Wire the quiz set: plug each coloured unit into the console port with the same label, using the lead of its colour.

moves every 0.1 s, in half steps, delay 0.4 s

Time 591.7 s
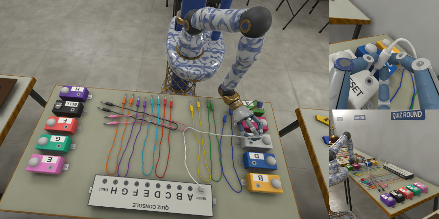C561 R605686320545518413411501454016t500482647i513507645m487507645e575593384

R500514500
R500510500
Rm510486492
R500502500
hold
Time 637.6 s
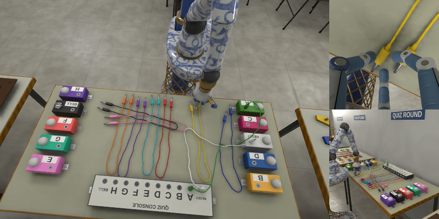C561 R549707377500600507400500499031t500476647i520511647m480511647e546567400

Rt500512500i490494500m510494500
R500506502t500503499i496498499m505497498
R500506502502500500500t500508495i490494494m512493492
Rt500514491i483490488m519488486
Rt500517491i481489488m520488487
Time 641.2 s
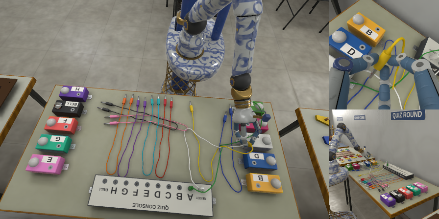C561 R586673307520561424402514486014t500482646i511508644m489507644e559567403

R531530426462490497500
R523530442464492498500
R515528458470494498500
R508526470476494498500
R504518482486496498500
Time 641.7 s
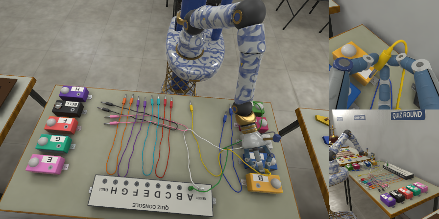C561 R597679282528536411404506472014t500482646i511508644m489507644e567587385

R502510490494498498500
R502504496
hold
hold
hold
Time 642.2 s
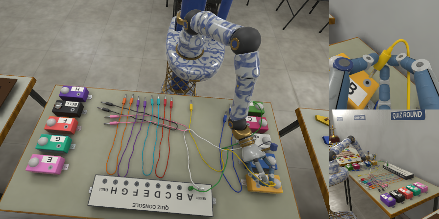C561 R600684273533517407406502467014t500482646i511508644m489507644e570604376

R498506500498500502500
R496512498
R496522498498500502500
R498528498498500502500
R498528500
R498522500
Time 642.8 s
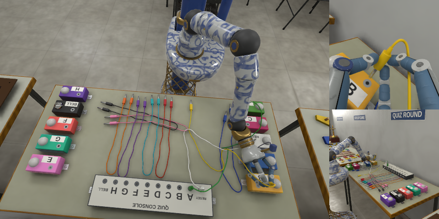C561 R600685273533516407406501467014t500482646i511508644m489507644e570606375

R500516500e508516498
R500512500
R500510500
R500508500
hold
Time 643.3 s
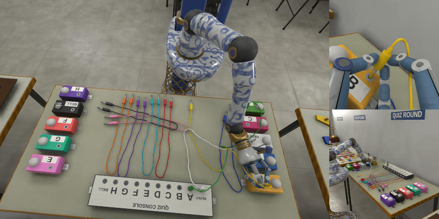C561 R600691272533515407406500467014t500482646i511508644m489507644e570612373

hold
hold
R498498502502500500500t500519490i481487486m520487486
R498498506506500502500t500523487i476485482m524484481
R498498508514500504500i476484481m525484480
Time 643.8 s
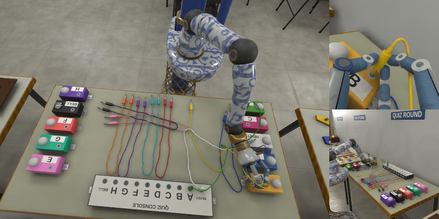C561 R600694272533515407406500467014t500482646i511508644m489508644e572614373

R498500508522500508500t500524487
R498502504528500510500
R500506502532500510500
R500510502528500508500
R500512502524500508500
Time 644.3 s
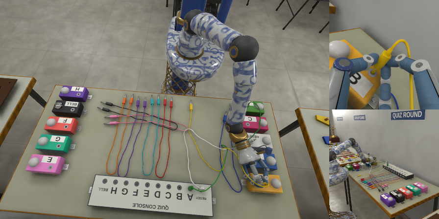C561 R600694273532522408406500467009t500482646i509507643m495507643e571611373

R498512502516500506500
R498510502
Rt500525486i477485482m516485484
hold
hold
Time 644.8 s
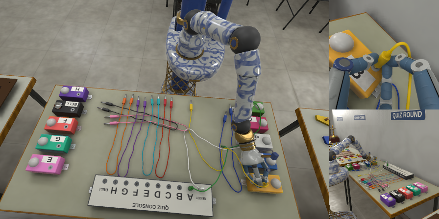C561 R600696273530544415406500467009t500482646i509507643m498507641e569604376

R500500500500500500500
hold
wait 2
R500500500500500500500
hold
hold
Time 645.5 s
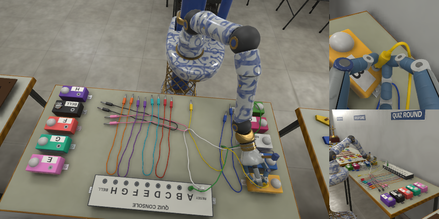C561 R600696273529545416406500467009t500482646i509507643m498507641e569603376

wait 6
Rt500524487i478486484m516487486
R498504502504500502500t500515492i488492492m506493494
R498508504t500502499i503500501m491501503
Rt500495500i510504503m484506505
Ri511504503m484506505
R498504500t500495501i510504503m486504504
Rt500498501i507503502m491501502
Ri502501501m491500502
